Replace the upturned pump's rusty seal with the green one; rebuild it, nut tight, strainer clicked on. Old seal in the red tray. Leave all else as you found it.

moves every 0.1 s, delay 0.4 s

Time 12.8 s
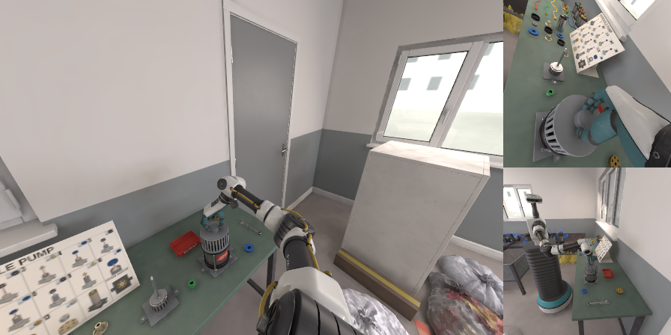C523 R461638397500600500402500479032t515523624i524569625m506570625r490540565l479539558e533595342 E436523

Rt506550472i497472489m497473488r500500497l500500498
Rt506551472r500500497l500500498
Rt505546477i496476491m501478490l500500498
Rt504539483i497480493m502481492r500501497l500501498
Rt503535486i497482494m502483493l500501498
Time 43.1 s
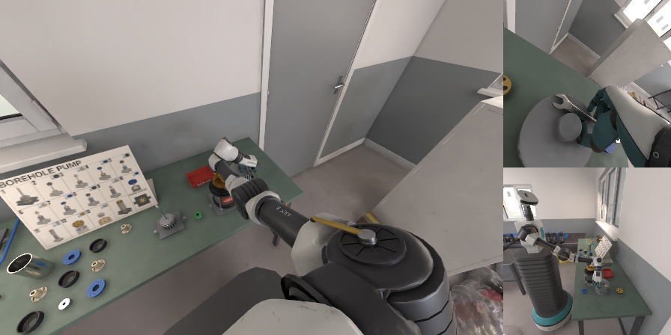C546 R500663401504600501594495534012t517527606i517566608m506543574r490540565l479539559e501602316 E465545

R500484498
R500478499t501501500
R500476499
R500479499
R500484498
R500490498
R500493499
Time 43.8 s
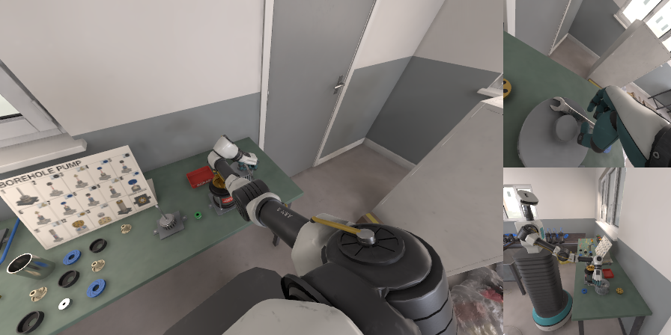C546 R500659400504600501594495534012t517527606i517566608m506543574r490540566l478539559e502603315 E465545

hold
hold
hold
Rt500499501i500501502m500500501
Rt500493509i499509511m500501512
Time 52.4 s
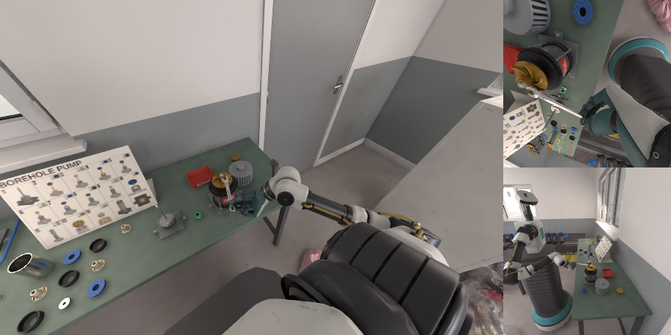C546 R484633332401513494513599501000t516542624i524554625m506554625r490543556l478542551e593605285 E465545

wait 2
R497500500t509551460i492470481
R497501501
hold
R498499500
hold
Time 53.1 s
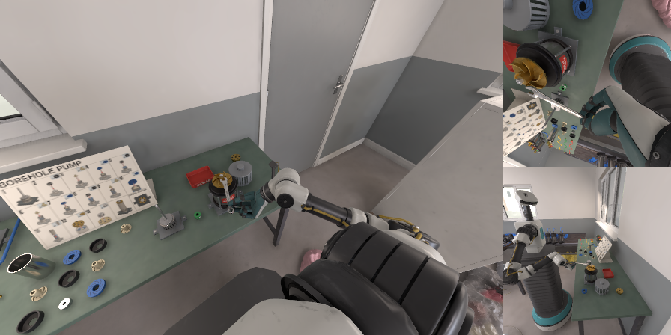C546 R483632330401512494512599501000t515542624i524554625m506554625r490543556l478542551e592607284 E465545

hold
R497503504501500500500
R496507507502500499500
R495507508
R495505507
R497502506501500500500
R498500504
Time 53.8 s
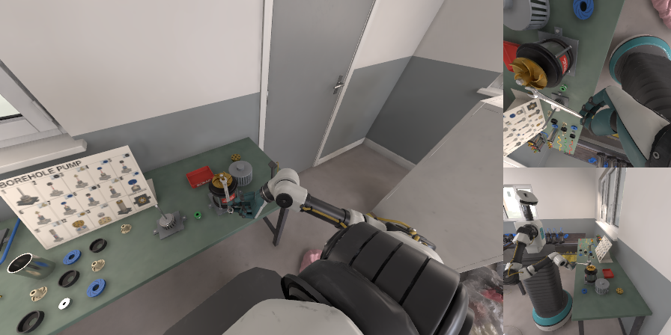C546 R483633331401512494512599501000t515542624i524554625m506554625r490543556l478542551e590609283 E465545

hold
hold
hold
hold
hold
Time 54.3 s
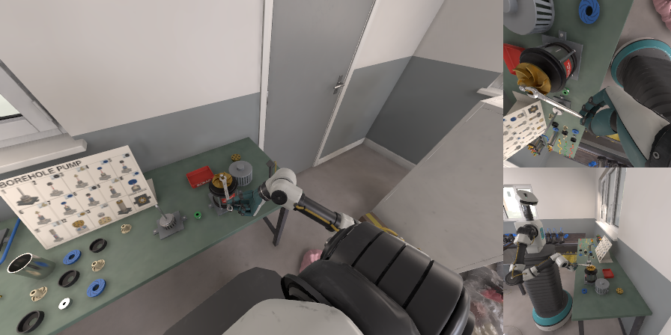C546 R482636335401513494513599503000t515542624i524554625m506554625r490543556l478542551e585615281 E465545

R498500501
R497501503501501499500
R496501505
R495500505
R495499506
R495499506
R496500505
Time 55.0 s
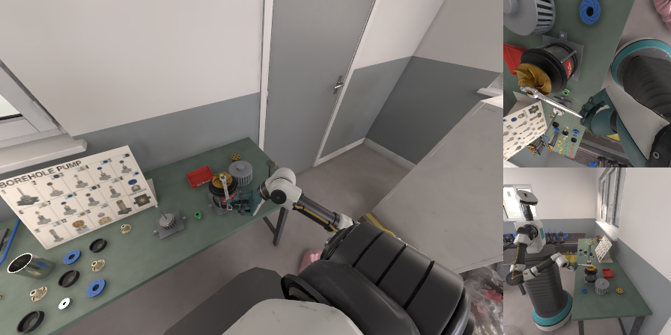C546 R482636335401513495513599503000t515542624i524554625m506554625r490543556l478542551e584616281 E465545

R497501503
hold
hold
hold
R501499501500497500500
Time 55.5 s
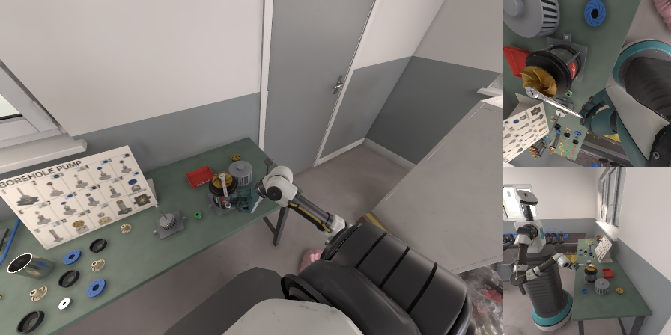C546 R480637338401514495513599503000t515542624i524554625m506554625r490543556l478542551e579620281 E465545

R504499503500494500500
R506499504500493500500
R506499504500493500500
hold
R502499502500498500500
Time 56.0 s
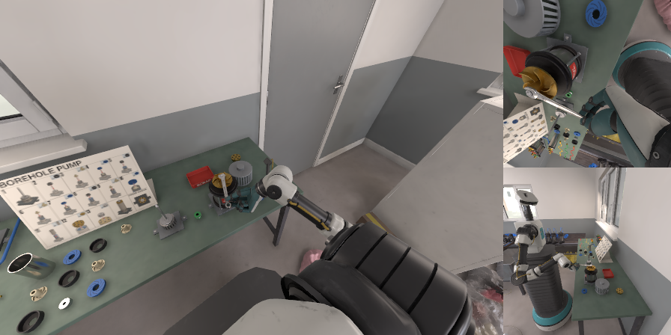C546 R481637339401514491513599504000t515542624i524554625m506554625r490543556l478542551e581618284 E465545

hold
hold
Rt509550461i492469481
hold
hold
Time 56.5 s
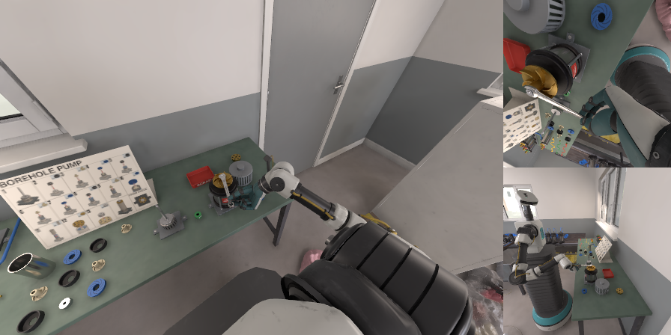C546 R483637340402513485513599505000t515542624i524554625m506554625r490543556l478542551e583615287 E465545

R504500503501496500500
R508500505501492500500
R511499508500489499500
R513499510500488499500
R513499512500487500500
R512499512500486500500
R511499513500486500500
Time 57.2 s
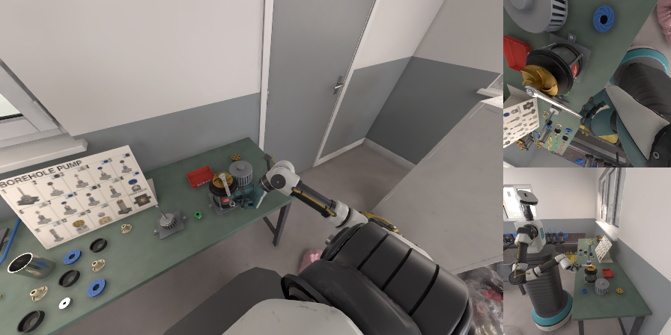C546 R484637341403513480512599506000t515542624i524554625m506554625r490543556l478542551e584613289 E465545

R510499513501486500500
R508499513501486500500
R507499513500486500500
R506499513500487500500
R505498512500488500500
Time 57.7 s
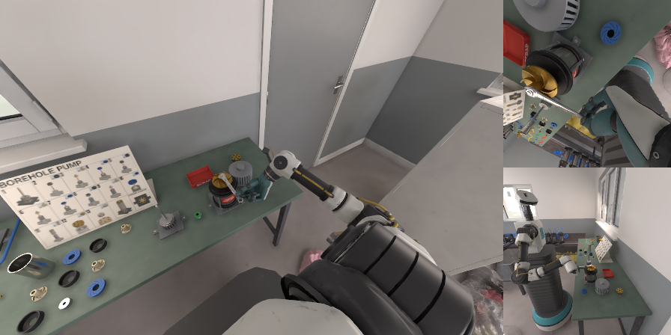C546 R490637345410513458511599508000t515542624i524554625m506554625r490543556l478542551e581610297 E465545

R506497507500491500500
R508497502500494500500
R512497496
R515496494i492468480
R512496494
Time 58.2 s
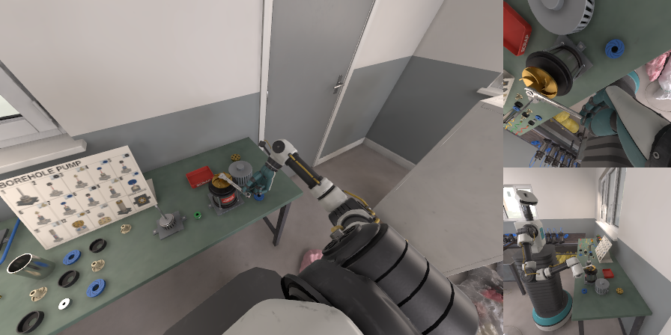C546 R495637350422513439508599510000t515542624i524554625m506554625r490543556l478542551e570612304 E465545

R506496496
hold
hold
hold
R502497506500502502500
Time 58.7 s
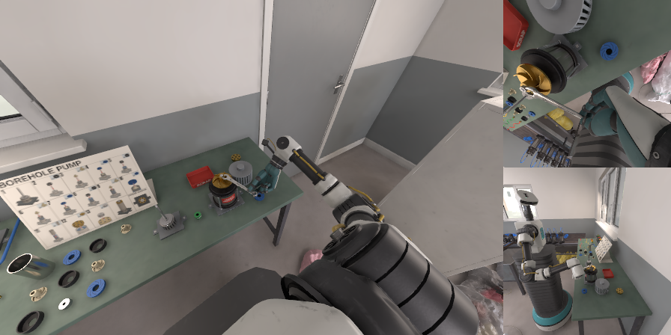C546 R501636349425513435508599511000t515542624i524554625m506554625r490543556l478542551e575608305 E465545

R505496514500505503500
R507499523499510503500
R506503527499513502500
R502513526499515498500
R498522522500515493500
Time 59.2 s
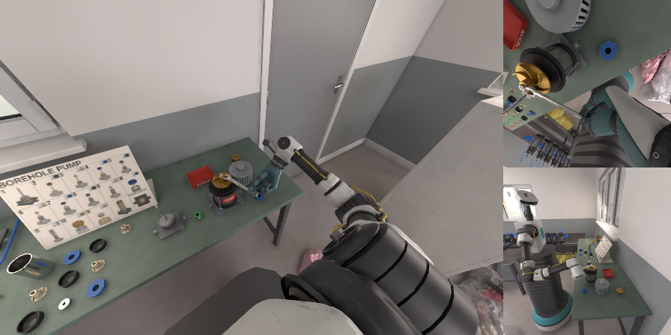C546 R502636349425512436507599511000t515542624i524554625m506554625r490543556l478542551e576607305 E465545

R498525523499516494500
R500522528499518498500
R502517532500519500500
R502514532501518500500
R500511528501517500500
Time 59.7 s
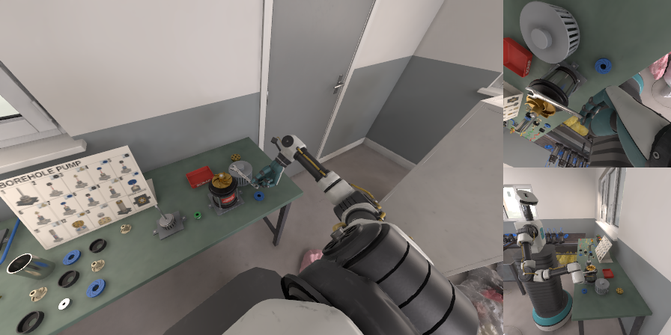C546 R504641362413512453510599507000t515542624i524554625m506554625r490543556l478542551e574608306 E465545

R499511522502515500500
R498511516502512500500
R498511510502508500500
R498508506502505500500
R499504502501503500500
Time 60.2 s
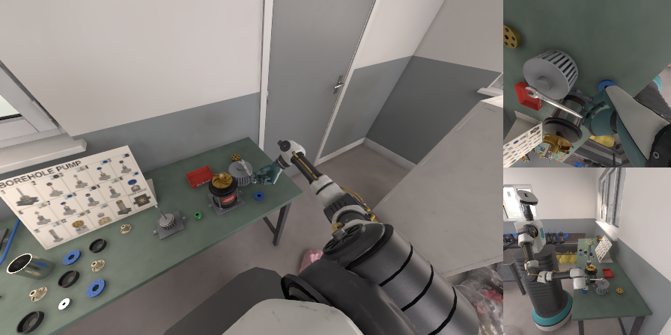C546 R504650379403514481513599503000t515542624i524554625m506554625r490543556l478542551e568611307 E465545

R499501500
hold
R500498499501500500500
hold
hold
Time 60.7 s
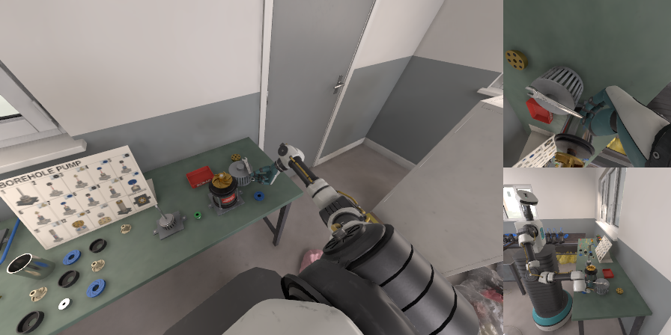C546 R504656385401514495514599504000t515542624i524554625m506554625r490543556l478542551e566613306 E465545

hold
hold
hold
R500497498
R500497497
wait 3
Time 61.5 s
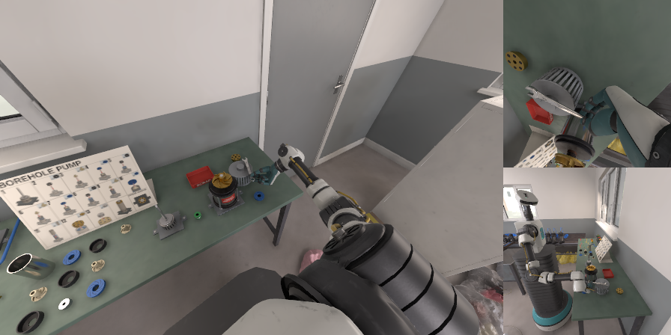C546 R504656385401514495514599504000t515542624i524554625m506554625r490543556l478542551e566613306 E465545

R500504500
R500509501t509550462i492468479
R500511501
R499508500
R500506500
R500503499
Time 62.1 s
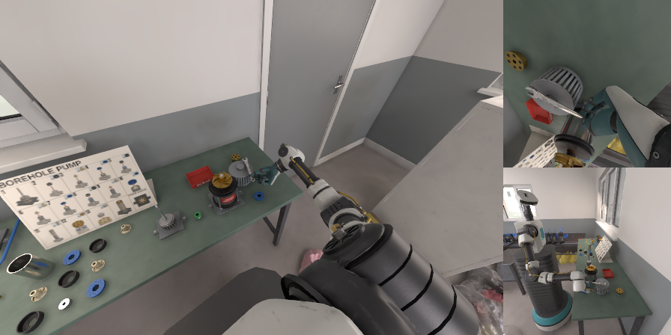C546 R504656385401514495514599504000t515542624i524554625m506554625r490543556l478542551e566613306 E465545

R500501499
hold
hold
hold
Rt504529485i496482491m499484491
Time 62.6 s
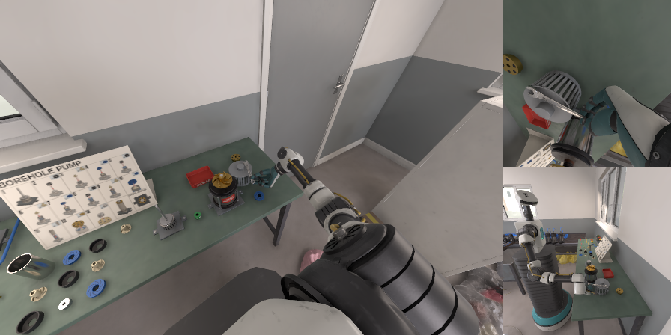C546 R504661386401514495513599504000t515542624i524554625m506554625r490543556l478542551e563614306 E465545

Rt499500500i500499500m500499500
Rt500498500i501502500m501502500
Rt501497500i501504500m501504500
Rt501490499i500510499m500510499r500499502l500499501
Rt500487499i500513499m500513499r500496504l501498505
Rt500491500i500507500m500507500r500499505l500499504
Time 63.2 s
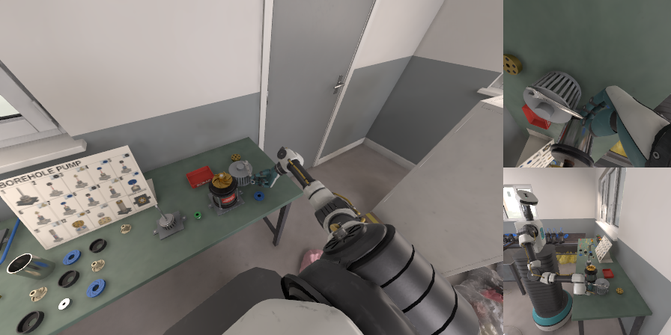C546 R504662386401514495514599504000t514539624i523555626m505554626r490543556l478542551e563614306 E465545

Rt500497500r500499503l501498504
R503498499t500500501i500498501r500501504l501499504
R511498499l501499504
R519496500i500499500r500500503
R524494500t500501500r500500502
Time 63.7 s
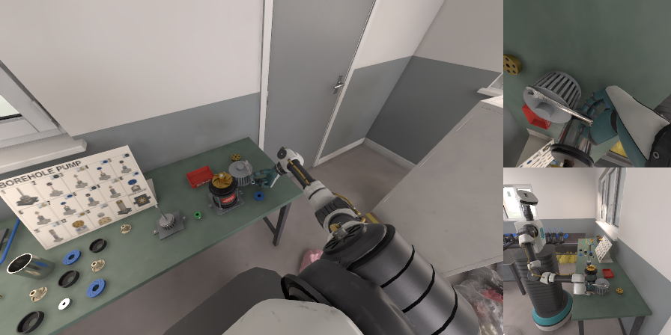C546 R504662386401514495514599504024t515527624i523567625m506566625r490541561l478540555e563614306 E465545

R522487501
R515479500r500499501
R506476499r500499501
R502480498
R501487498
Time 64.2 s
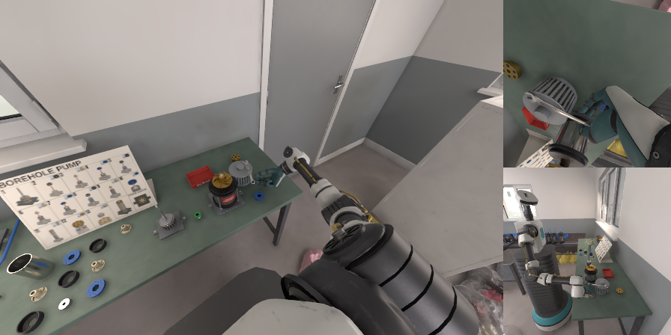C546 R512660386401514495514599504023t515528624i523565625m506566625r490541565l479539559e567612306 E465545

R501492499
Rt500496500i500504500m500503500
hold
hold
R499498499
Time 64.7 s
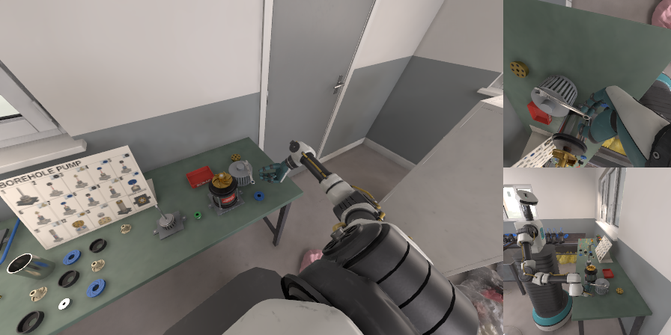C546 R515652386401514495514599504022t515528624i523565625m506566625r490540566l479539559e575607306 E465545

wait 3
Rt500499500i500502500
Rt500492502i499511502m500492494
Rt500479502i496524502m499481478
Rt500470499i495530499m500476461
Rt500473497i494524496m501485460
Ri495512496m501495477
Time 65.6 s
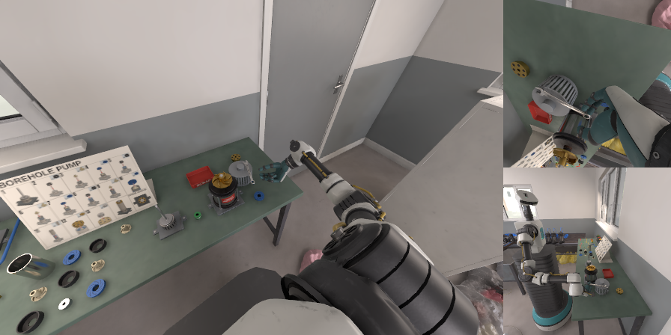C546 R515652386401514495514599504031t515524624i523570626m506568625r490540566l479539559e575607306 E465545

Rm500498491
Rm500500495
hold
hold
hold
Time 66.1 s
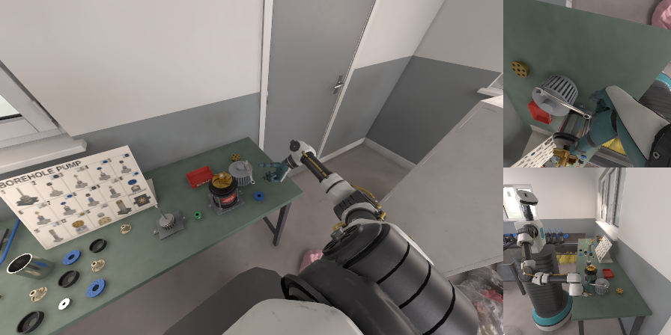C546 R515652386401514495514599504070t515489623i516604624m506543579r490540566l479539559e575607306 E465545

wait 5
R498496500501498498500t500511501i500488502
R496494501503496495500t501516501i500482497
R493492503506494490500t500514498i500484495
R492491504508492487500t500510493i501486484
R490488505509491485500t500511485i501489486
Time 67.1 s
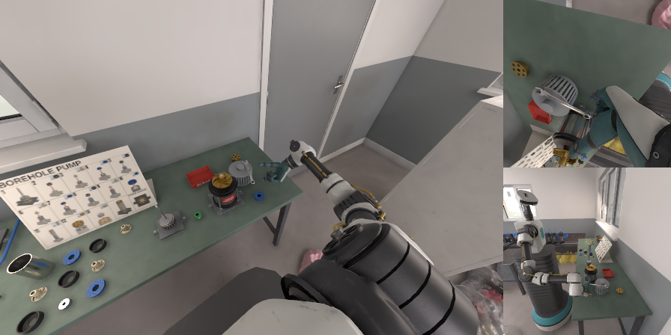C546 R515652386401514495514599504071t515489623i515605624m506544574r490540566l479539559e575607306 E465545

R490487505509491484500t501510485i501490490
R489487504509491484500t501511489i501490497
R489487503509491484500t501512496i501489500
R489486502509491484500t501510499i501495500
R490485501509491484500i500500499
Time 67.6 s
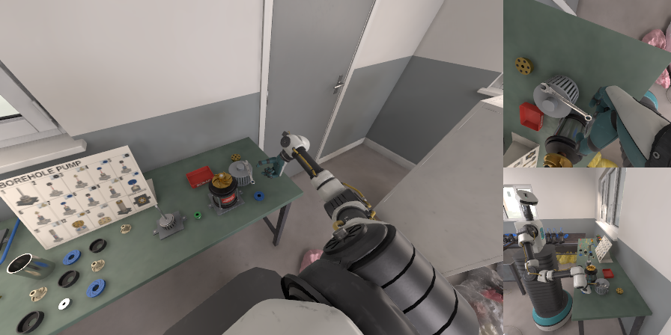C546 R512649388407534486531593518033t516512614i516577609m506544574r490540566l479539559e569608309 E465545

R490486500509492485500t500504498i501493497m500500499r500500499l500501499
R491488500508493486500t500497499i500497500m500501500r500500501l500500501
R493490499506494489500t500501500m500500501r500500501l500500501
R494491499505496492500t500504499i500496499m500500501r499500500
R496494498503498495500t502517494i503485493m500500497r500500497l500501498
